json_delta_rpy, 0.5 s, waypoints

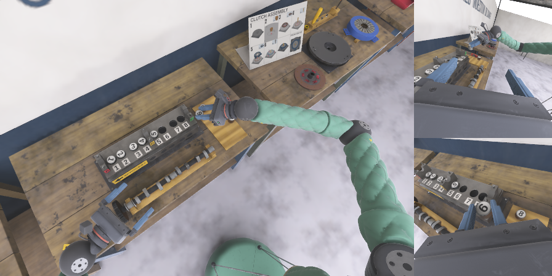R 827 -184 195, 64 50 -58, 62 -79 0, 34. L 653 197 275, 24 -97 -7, -97 -25 3, 110. Base. Camera 481 118 983, 28 -30 -91, -59 -80 8

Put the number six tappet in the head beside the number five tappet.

{"right": {"position": {"x": 46.7, "y": 119.4, "z": 3.5}, "rotation": {"roll": 0.1, "pitch": -0.2, "yaw": 4.7}, "grip": 0.23}, "left": {"position": {"x": -0.1, "y": 1.2, "z": -0.1}}}
